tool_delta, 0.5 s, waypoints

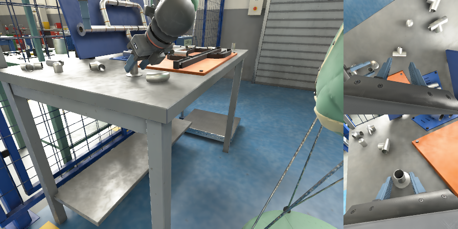R -108 115 582, -56 64 52, 68 -1 73, 46. L -265 2 656, 0 100 0, -38 0 93, 46. Camera 943, 0 43 90, 100 -1 0

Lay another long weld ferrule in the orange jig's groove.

R500500500500500500454 L500500500
